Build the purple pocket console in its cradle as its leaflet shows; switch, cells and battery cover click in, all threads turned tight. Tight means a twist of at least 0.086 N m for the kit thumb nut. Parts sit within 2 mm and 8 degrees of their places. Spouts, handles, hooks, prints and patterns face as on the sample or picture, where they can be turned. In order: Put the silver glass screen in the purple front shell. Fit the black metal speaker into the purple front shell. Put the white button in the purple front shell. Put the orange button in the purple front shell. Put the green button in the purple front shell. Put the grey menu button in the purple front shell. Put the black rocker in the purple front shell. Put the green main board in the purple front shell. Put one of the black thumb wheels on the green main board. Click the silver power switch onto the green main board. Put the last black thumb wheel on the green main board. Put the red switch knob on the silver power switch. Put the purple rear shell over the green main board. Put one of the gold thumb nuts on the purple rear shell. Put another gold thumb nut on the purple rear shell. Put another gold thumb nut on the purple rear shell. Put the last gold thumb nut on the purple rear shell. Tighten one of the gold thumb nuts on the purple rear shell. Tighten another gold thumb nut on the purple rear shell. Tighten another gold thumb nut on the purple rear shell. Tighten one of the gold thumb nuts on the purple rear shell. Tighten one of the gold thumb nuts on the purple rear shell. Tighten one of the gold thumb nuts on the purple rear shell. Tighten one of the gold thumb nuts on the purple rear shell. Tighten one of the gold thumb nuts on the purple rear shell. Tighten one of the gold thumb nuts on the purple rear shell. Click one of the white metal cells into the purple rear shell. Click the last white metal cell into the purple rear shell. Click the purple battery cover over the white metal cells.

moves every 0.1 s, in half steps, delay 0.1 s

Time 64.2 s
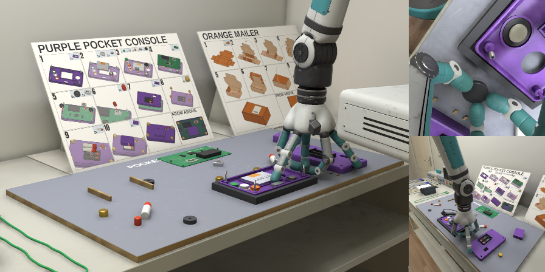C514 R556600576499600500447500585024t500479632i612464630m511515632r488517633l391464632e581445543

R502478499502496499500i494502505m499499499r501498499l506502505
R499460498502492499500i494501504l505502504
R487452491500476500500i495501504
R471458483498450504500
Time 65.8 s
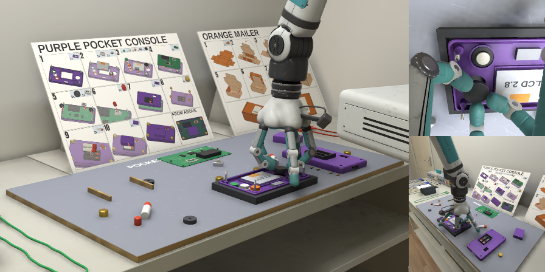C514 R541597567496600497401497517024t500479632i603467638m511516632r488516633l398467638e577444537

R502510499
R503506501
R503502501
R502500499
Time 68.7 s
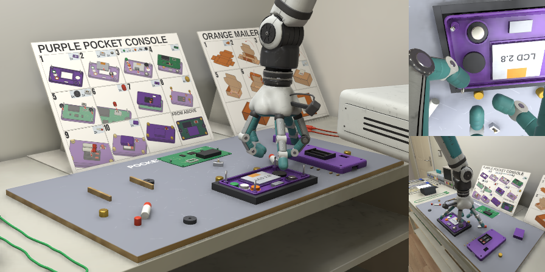C514 R537591571497600496403498523036t500474633i613463629m515521632r485521633l388464629e578443536

R416492588501540497500l500500501
R414498592502540496500l500500501
R415504591503540498500
R423520584504536500500
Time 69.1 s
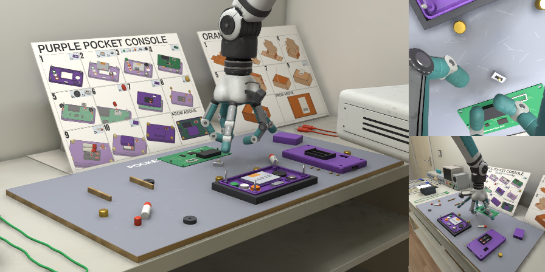C514 R516589593499600498415501553038t500473633i613463629m516522632r484522633l387464629e569452543

R434534572504532500500
R456534546502520499500
R479524523501510502500
R495510508
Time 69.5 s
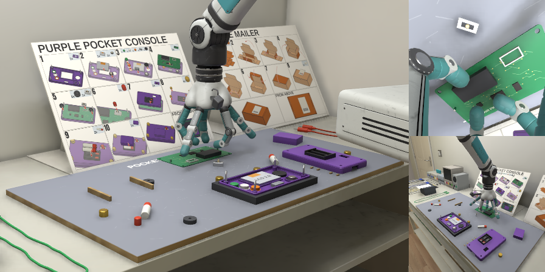C514 R504596606501600499427501569039t500473633i613463629m516522632r484522633l388464630e560466552

R501502502
hold
hold
R502508499
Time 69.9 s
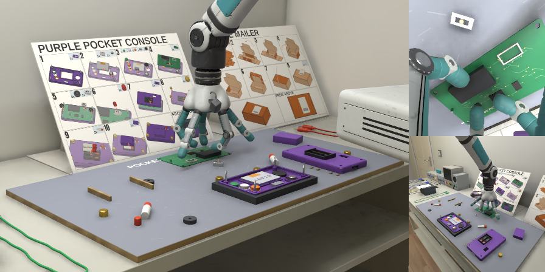C514 R503597607500600500428500569039t500473633i613463629m516522632r484522633l388464630e559468553

R502520499
R502524499
R503520498
R503510498
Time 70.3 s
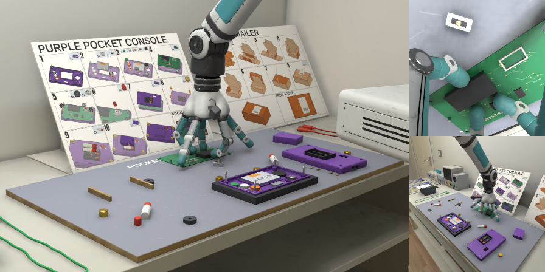C514 R503602607500600500428500569039t500473633i613463629m516522632r484522633l388464630e558470554

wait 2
Rt500503500m498498500r502497500
Rt500505500m497496500r503496500
hold
Rt500499500m497496500r503496500
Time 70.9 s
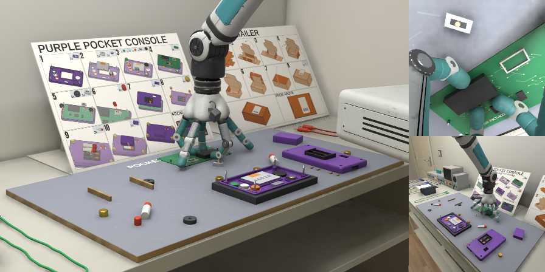C514 R503602607500600500428500569034t500475632i613463629m515521632r485520632l388464630e558471554

R502500499m497496500r501498500
Rt500501499m500500499r500499499
Rt500505498i497501502m500500499r501499499l501500501
Rt500507497i494502505m500499498r502498498l504501504
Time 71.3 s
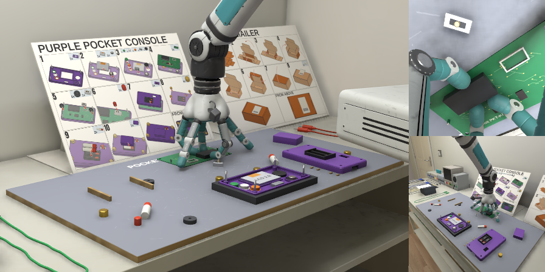C514 R503602607500600500428500569029t500475632i613463629m512517632r487517632l388464630e558471554

Ri494502505m499497498l507502506
Ri494502505r502496498l507502506
R502496499i494502505m498496498l506502505
R502490499i494502505r501495498l507502505
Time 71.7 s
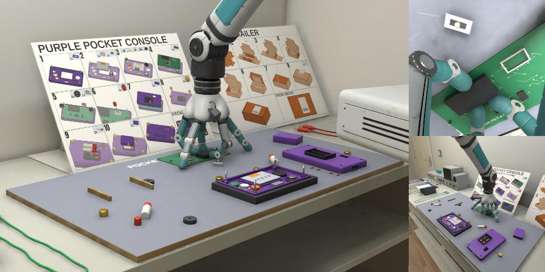C514 R503602607500600500428500569028t500477632i607465634m513518632r488518632l392465634e558471554

R504476495500496500500i494502504l507502505
R506458491500486500500i494502504
R511442479500464500500i494502504m499496498l505502503
R520438464500438500500i493502504l505502503
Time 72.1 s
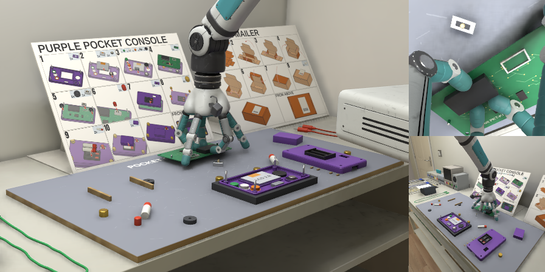C514 R503599606500600500426500568028t500477632i601467639m512518632r487518632l399467639e559468552

R524448452500418500500
R527466445500406500500i495502503l505501503
R528482440500400500500i495502503l504501502
R528492440500396500500
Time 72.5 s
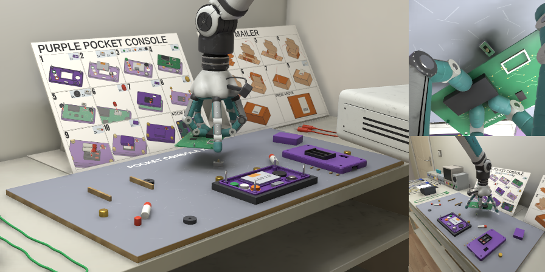C514 R508587596500600500401500515028t500477632i594469643m512518632r487518632l404469642e564456545

R529496441499396498500
R529498441499396498500i498501501m500495497l502501501
R529498441500396500500
R529498441498396501500
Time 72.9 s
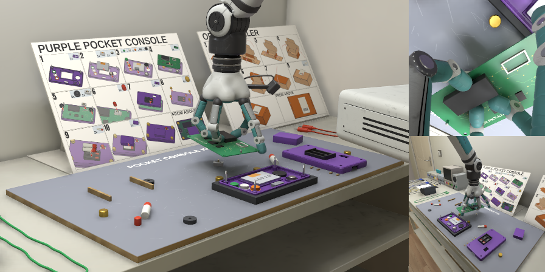C514 R514587583500600500419500441028t500477632i591470644m512518632r487518632l408470644e568450539

R528498440498396501500l502501501
R528498440500396500500
R529498441500394500500
R529498441500394500500
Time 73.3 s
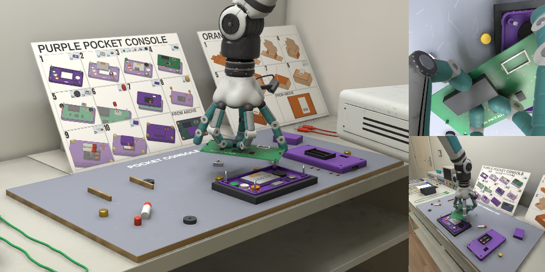C514 R519587570500600500485500401028t500477632i591469644m512518632r487518632l410471645e571444532

R529500444499400498500
R524502452499412498500t500504498m501494497l501500500
R518506465498434501500
R512512478498462501500
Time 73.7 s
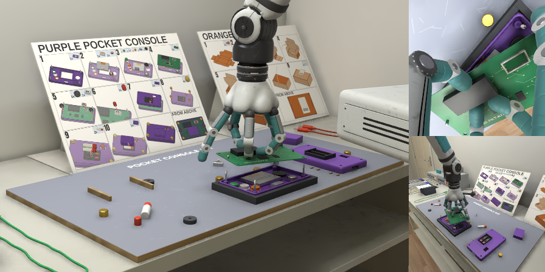C514 R525587559501600500555500417028t500477632i591469644m512518632r487517632l410471645e574441527

R508512490500482500500
hold
R502500499
hold
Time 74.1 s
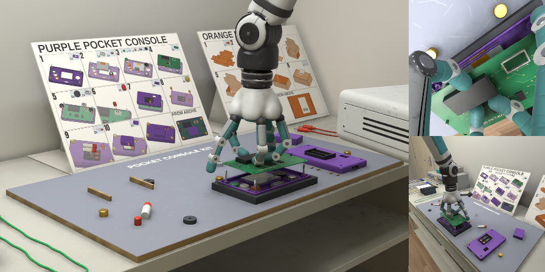C514 R526590556500600500570500429028t500477632i591469644m512518632r487517632l411471645e573441526

hold
R502500499501496497500
R502502499499494494500
R502504499500496496500
R503506498
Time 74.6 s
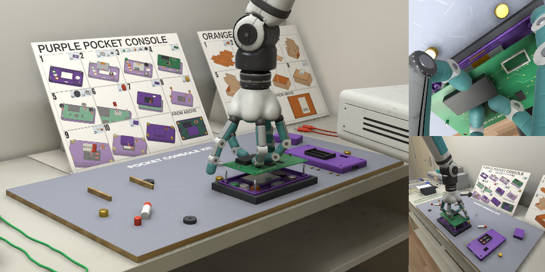C514 R526590556502600500571499430028t500477632i591469644m512518632r487517632l411471645e572442527

R503508498m502494497r501495497
R503510498
R502510499
R502508499
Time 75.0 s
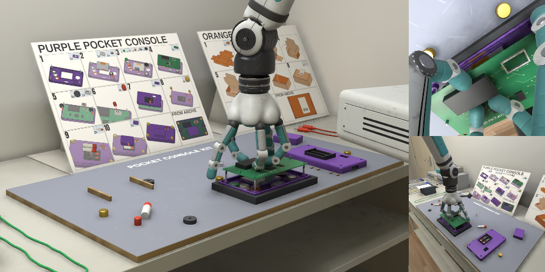C514 R526592556503600500572498431028t500477632i591469644m512518632r487517632l411471645e570443527

hold
hold
hold
R503504501
R503508501
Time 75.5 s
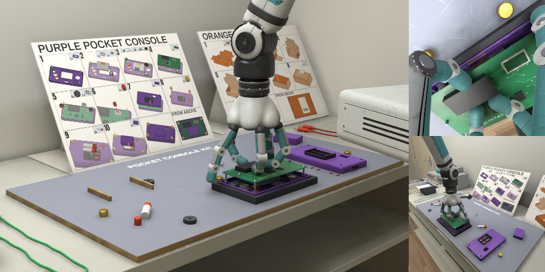C514 R526594555503600500572498431028t500477632i591469644m513518632r487517632l411471645e569444528

R502512499
R503512498500498500500
R503512498
R502508499
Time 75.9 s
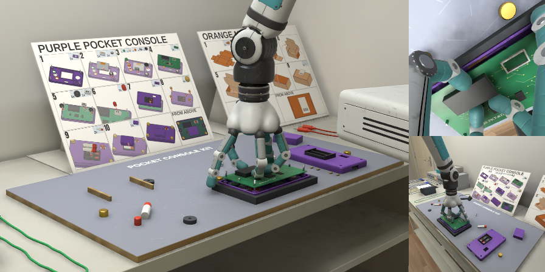C514 R526596556503600500572497431028t500477632i592469644m513518632r487517632l411471645e568445529

R503506501
hold
hold
hold
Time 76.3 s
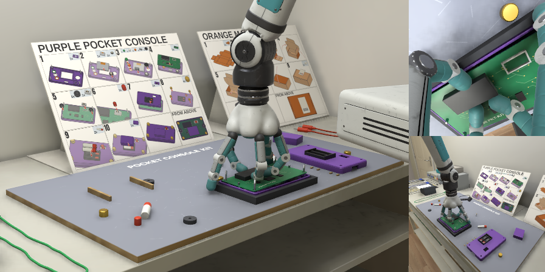C514 R526597556504600501573498431028t500477632i593468643m513518632r487517632l411471645e567446529

Rt500502499i499501501m501497499r501498499
Rt500501500i499500500m499500500r501500500
Rt500499500i499500500m500501500r500501500
Ri500501500m501501500r499501500
Rt500498500i500500501
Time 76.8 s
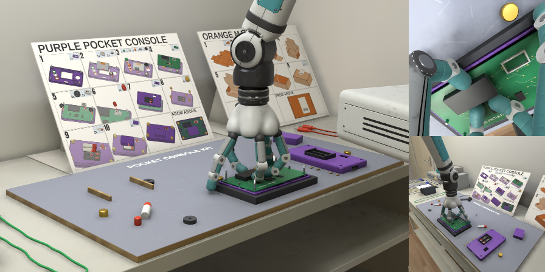C514 R526597556504600501573498431030t500476633i593467642m512519632r487518632l411471645e567446529

Rm502501500r498501500
Rt500498500i499501501m502502500
Rr499501500
Ri498501501
Ri498501500
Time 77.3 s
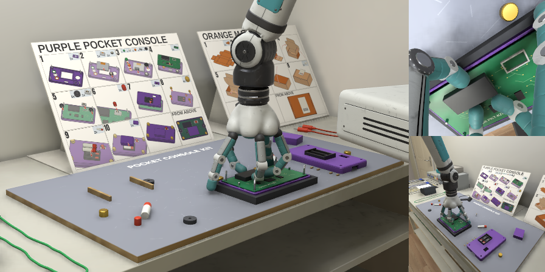C514 R526597556504600501573498431035t500474633i594467643m515521632r485519632l411471645e567446529

R503498498i499501500
R503496498i498501501
R502490499
R502482499i498502501
R502480499i500501500r500501500l498499499
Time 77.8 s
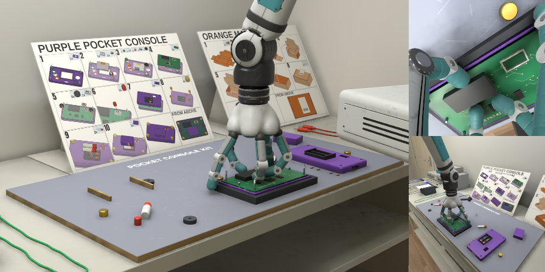C514 R526597556504600500573498431035t500473632i594467642m515521632r485519632l411471645e567445529

R503484501i510498494r499502500l488496494
R503490501i515496490l487496492
Ri515496490l487496492
Ri511497492l488496491
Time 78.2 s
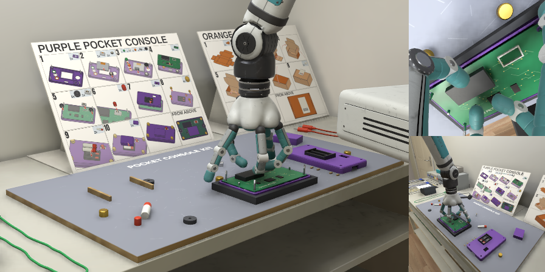C514 R526594556503600500572498431036t500473632i600466639m515521632r484520632l402468641e569444528

Ri507498494l490497492
Rl492497493
R500494496500502500500i502500498
R496488490500504500500t500503499i502500498m499498499r502498499l498499499
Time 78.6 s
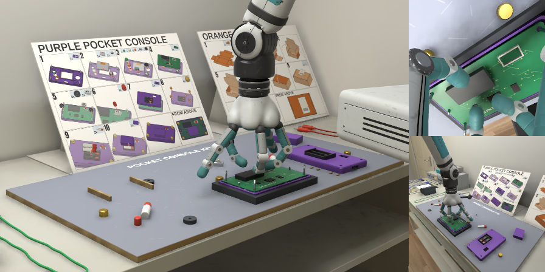C514 R526594556503600500572497431036t500473632i611463631m515521632r484521632l391465633e569444528

R488484477501508502500t500501500i504499496m500499500r501499500l498500499
R476482454501516502500
R461484430501524502500t500502499i502499498m499498499r502498499l502501502
R450490413501532502500t500499500i504499496m500501500r500501500l501500500
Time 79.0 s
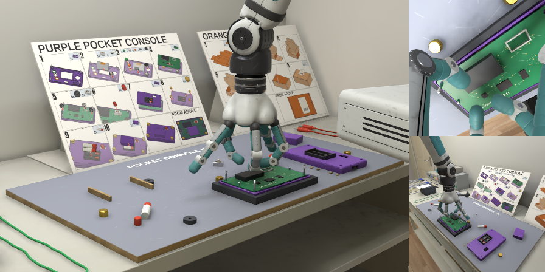C514 R524591552503600500569498428034t500475632i609465633m515520632r485520632l387463629e570442524

R445496405499536503500t500502499i503499497m499499499r501499499l501500500
R443498401499538503500t500503499i501500499m498498499r502497499l501500501
R442500404499538503500t500505498i497501503m497496498r503496498l504501503
R444502403499538503500t500504498i495502504l505502504
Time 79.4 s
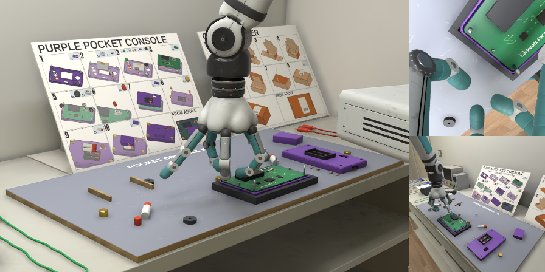C514 R511590530502600501546500411031t500476631i608465633m514519631r486519632l392465633e565443515

R448512410499538503500t500498502i506498494m501501502r499502502l495498496
R454528423499532503500i505498495r498503502
R469534446498524501500i508498493
R484526470498514501500
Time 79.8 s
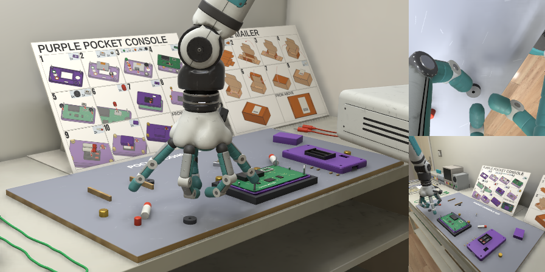C514 R499593511501600501521501402029t500477632i609465632m513518632r487518632l391464632e558447506

R494514487
R500504496499502503500l499500499
hold
hold
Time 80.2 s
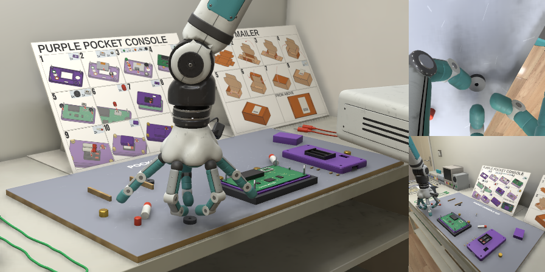C514 R496597507500600500514500401031t500476633i613464629m514519633r486519632l388463629e554450504

hold
R501504502
R501512502
R502518499
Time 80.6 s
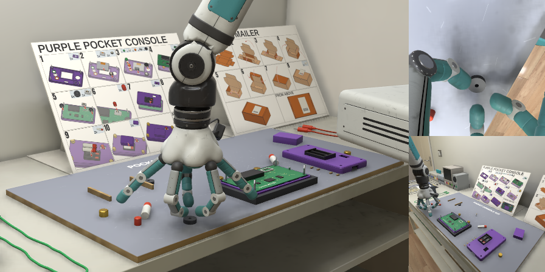C514 R496598507500600500514500401031t500476633i613464629m514519633r486519632l387463629e554450504

R502518499
R502516499
R503512501
R503506501
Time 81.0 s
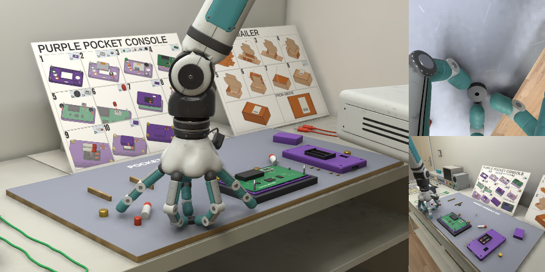C514 R496602507500600500514500401031t500476633i613464629m514519633r486519632l387463629e551453504

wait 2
Rt500503500m498497500r502497500
Rt500505500m497496500r503496500
hold
Rt500505500m497496500r503496500
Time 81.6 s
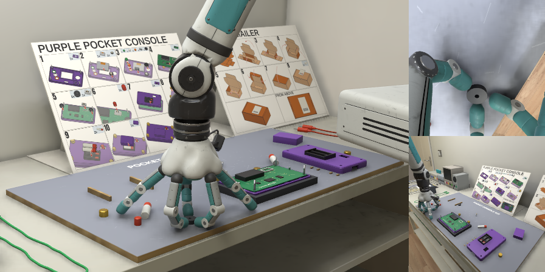C514 R496603507500600500514500401027t500479633i613464629m513517633r487518632l387463629e550453504

Rt500504500m497496500r503496500
Rt500504500m497496500r503496500
Rt500500499m500500499r500499499
Rt500502498i496501503m499499498r501499498l503501503
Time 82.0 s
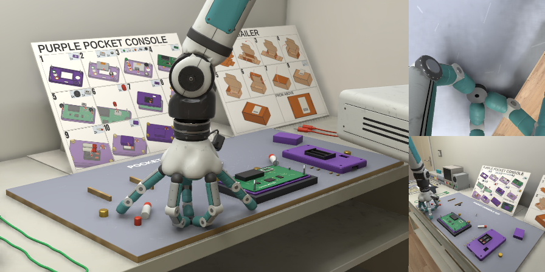C514 R496602507500600500514500401019t500483633i613464629m510514633r490514633l387463629e551453504

Ri494501505l505502504
Ri494501505m499498499r501498499l506502505
R502494499i494502504l506502505
R502488499i494502505
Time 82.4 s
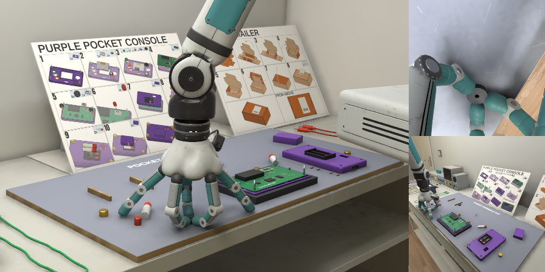C514 R496603507500600500514500401019t500483632i609465633m510514632r490514632l392465633e550453504

R506476506500506500500i494502504l504501503
R513460518500516500500i496501503m498498499l505502504
R528456541500536500500i496501503l505502504
R546468570500562500500
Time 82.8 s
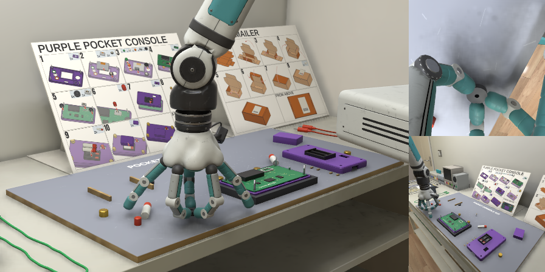C514 R497599508500600500511500401019t500483632i603467637m510514632r490514632l396466636e554450505

R560484592500582500500
R565494603500594500500
R564498599500594500500
R561498589500586500500
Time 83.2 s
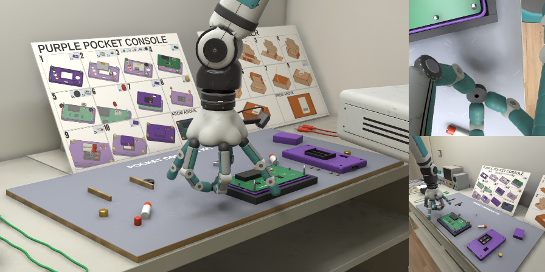C514 R509594527500600500453500411018t500483632i600467639m510514632r490514632l400468639e562445514

R545502568502566499500
R527506540502540499500
R514508515502518499500
R505504504
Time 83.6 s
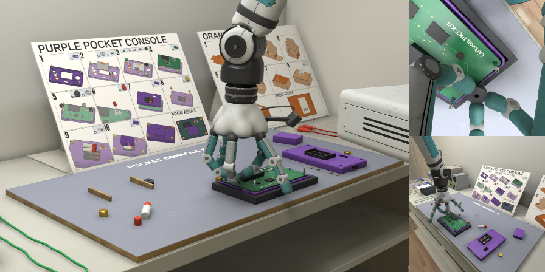C514 R518594542500600500417500445018t500483632i600467640m510514632r490514632l400468639e566444522

hold
hold
hold
R502504499
R502510499
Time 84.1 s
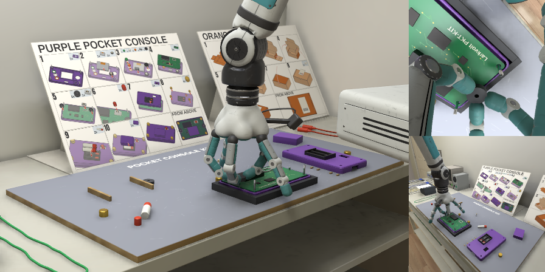C514 R519595543500600500415500447018t500483632i600467640m510514632r490514632l400468639e566444522

R502512499
R503510498
hold
hold
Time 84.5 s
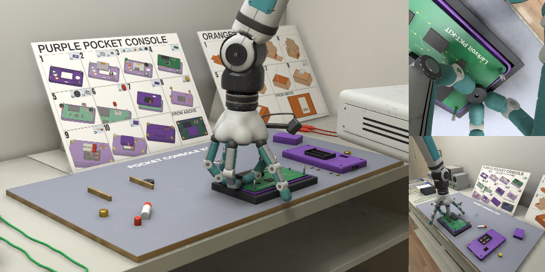C514 R519598542500600500415500447018t500483632i600467640m510514632r490514632l400468639e564446523

R502498499
hold
Rm499499499
Rt500501500r501500500
Rt500499500m500501500r500501500
Rr499501500
Rt500499500m501501500
Rt500499500m501501500r499501500
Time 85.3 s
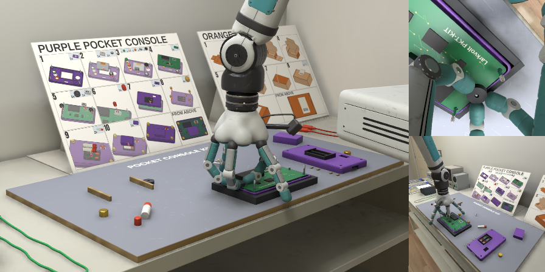C514 R519598542500600500416500447020t500482633i600467640m510514633r489515633l400468639e564446523

Rt500497500m502502500r499502500
hold
Rm501501500
hold
